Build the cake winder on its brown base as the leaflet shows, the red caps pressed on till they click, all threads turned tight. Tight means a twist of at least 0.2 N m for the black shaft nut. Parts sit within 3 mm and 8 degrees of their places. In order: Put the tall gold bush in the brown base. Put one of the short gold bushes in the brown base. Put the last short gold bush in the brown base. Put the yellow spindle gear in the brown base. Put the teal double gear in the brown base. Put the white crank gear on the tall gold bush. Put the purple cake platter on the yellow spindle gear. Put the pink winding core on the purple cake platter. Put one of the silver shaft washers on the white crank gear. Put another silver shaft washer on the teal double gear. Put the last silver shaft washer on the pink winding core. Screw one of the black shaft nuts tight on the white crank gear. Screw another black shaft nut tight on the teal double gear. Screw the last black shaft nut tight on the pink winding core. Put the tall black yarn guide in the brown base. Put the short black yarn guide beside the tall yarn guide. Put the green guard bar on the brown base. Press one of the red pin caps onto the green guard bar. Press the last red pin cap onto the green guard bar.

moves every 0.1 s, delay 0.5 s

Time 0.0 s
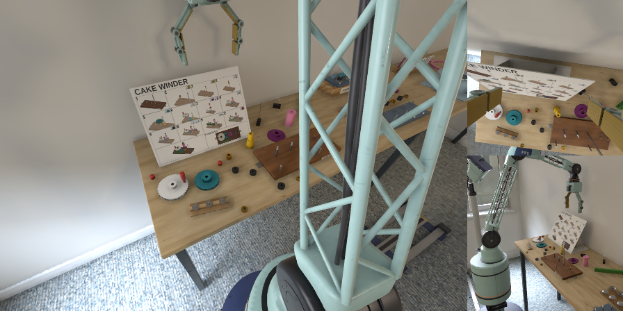C547 R480568430500600500589500545176e518449324

hold
R504502493500501500500
R510505483500503500500
R516507471500505500500
R521510462500506500500
R523512458500507500500
R524511457500507500500
R523511458499507500500
R523511458499507499500
R520510465498506499500
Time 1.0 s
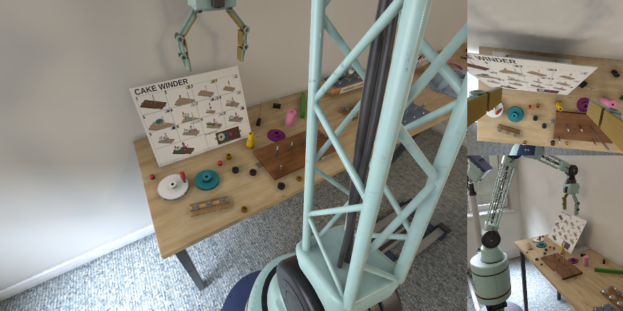C547 R486572418500600500592500539176e522445314

R514507474498504499500
R508504487498502499500
R503501495
hold
hold
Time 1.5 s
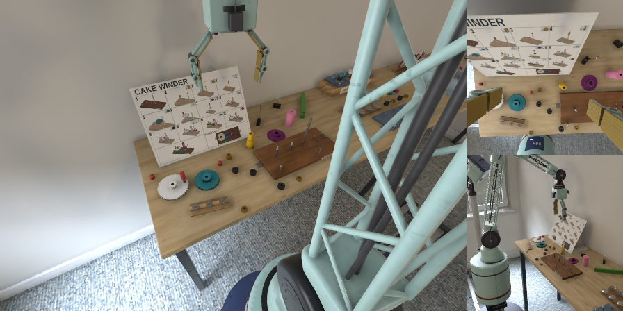C547 R497578398499600502596500528176e529440298

R499502500500501500460
R498514499500506500460
R497528497500511500460
R495539497500514500460
R495543495500516500460
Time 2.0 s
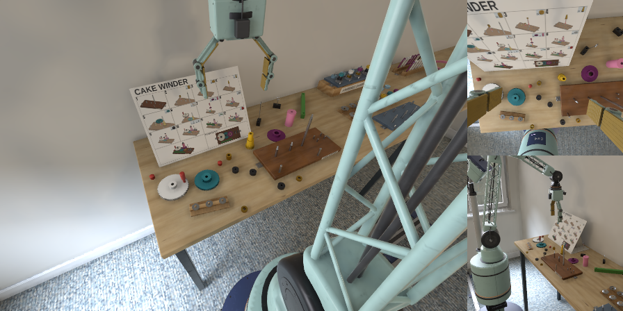C547 R500579393500600500597500525176e531439292

R495545496500517500460
R495545496501517500460
R495544495501517501460
R495544495501517501460
R495545496500517500460
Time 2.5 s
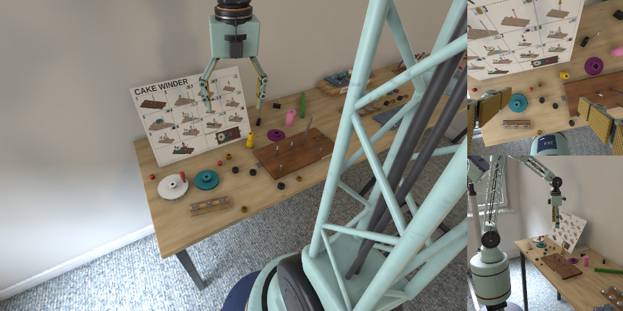C547 R498592391500600500600500508139e529440298

R494544495500516500468
R496537496501514501500
R498527497501510501500
R499514499501506501500
R499505499
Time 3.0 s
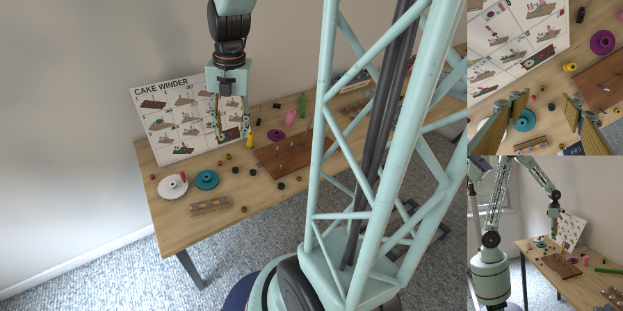C547 R496617389500600499597499475066e522444313

hold
hold
R500510502
R500520502
R499523503
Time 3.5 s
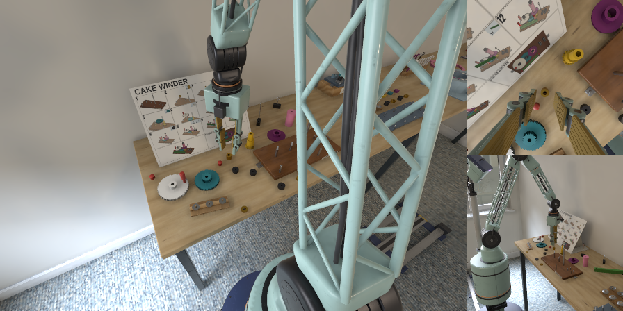C547 R494632387500600500590500456042e517450326

R500517500
R500512500
R500509500
R500505500
hold
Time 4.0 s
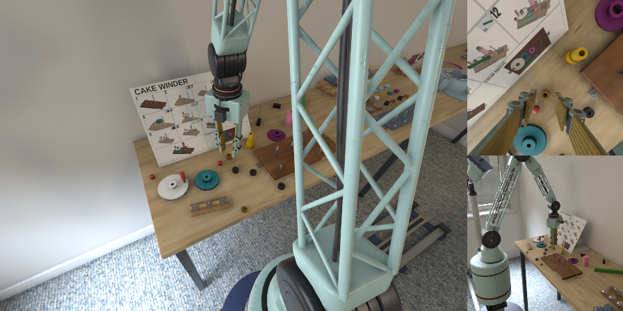C547 R494638388500600499590500456042e516452329

hold
R500500500500500500468
R500500500
hold
hold
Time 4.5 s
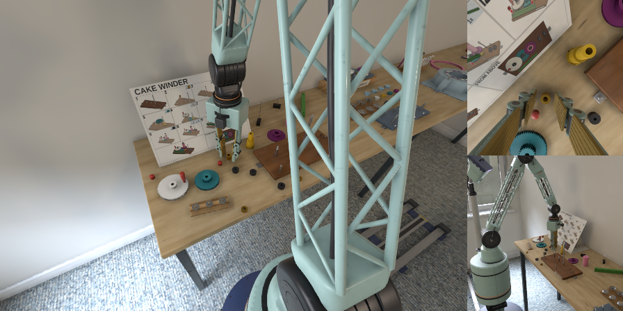C547 R494643388500600500590500456042e513455335

hold
hold
hold
hold
R500494500
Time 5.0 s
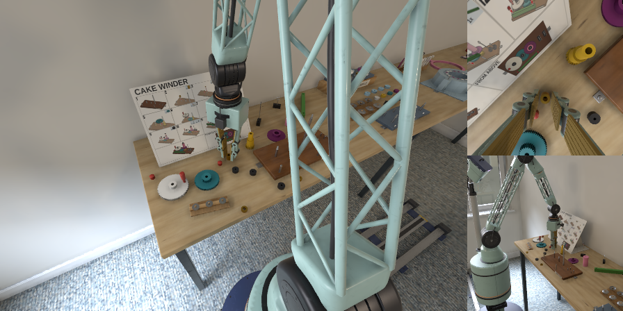C547 R494643388500600500590500456021e513455335

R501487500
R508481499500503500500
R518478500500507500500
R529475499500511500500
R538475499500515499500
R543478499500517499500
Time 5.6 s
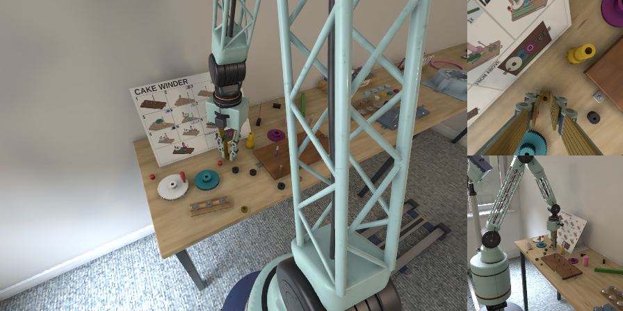C547 R494641388500600500590500456020e514453333

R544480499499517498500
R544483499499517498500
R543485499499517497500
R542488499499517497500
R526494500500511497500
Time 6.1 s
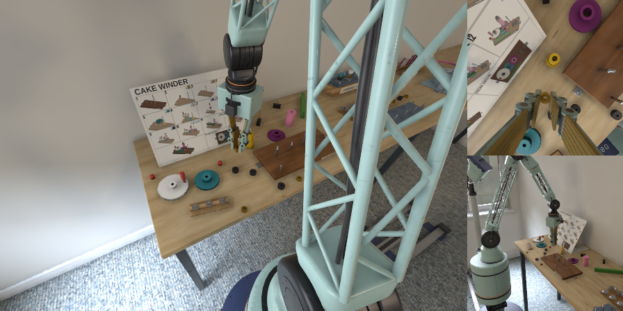C547 R508629388498600501580502440021e527447320

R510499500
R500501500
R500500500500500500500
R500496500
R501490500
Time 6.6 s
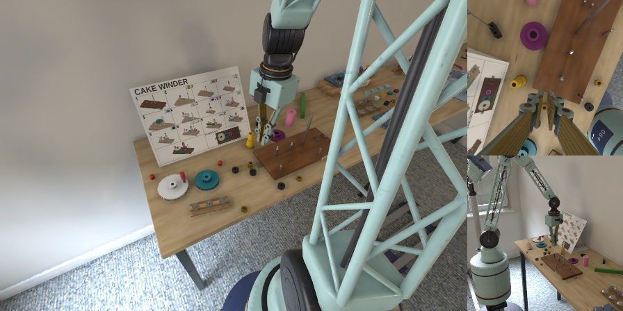C547 R529621387498600500560502420010e536444313

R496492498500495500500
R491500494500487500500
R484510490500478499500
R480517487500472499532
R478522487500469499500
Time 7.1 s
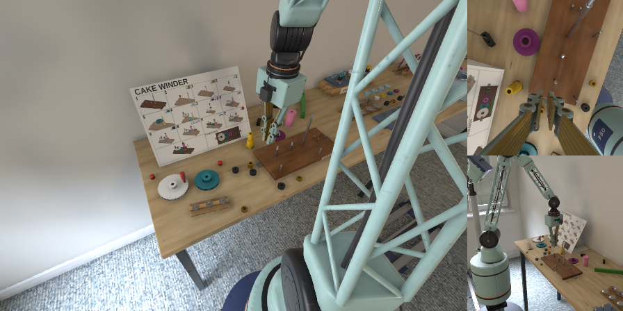C547 R531620387498600501557502418010e536443312

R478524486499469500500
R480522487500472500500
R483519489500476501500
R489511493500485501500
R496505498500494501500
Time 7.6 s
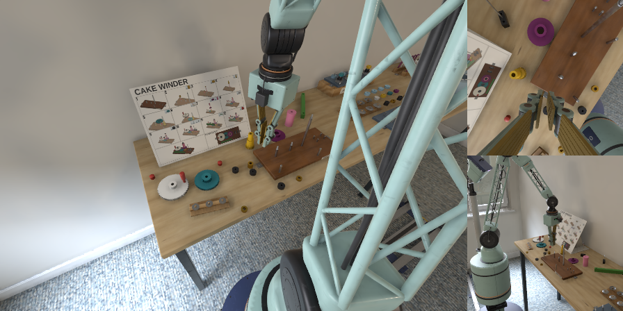C547 R524623382500600500582500443017e532444313

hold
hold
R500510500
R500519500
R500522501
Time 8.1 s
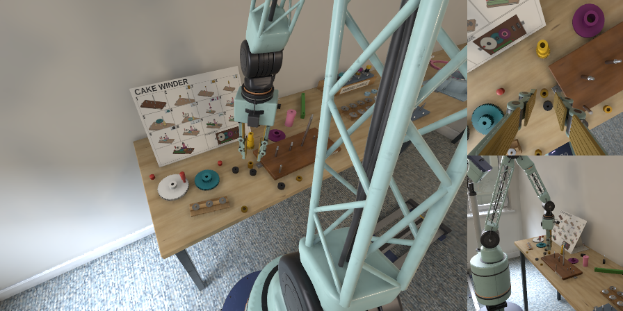C547 R515632377501600500598499481042e527446318

R500518499
R500513500
R500509500
hold
R500501500500500500500
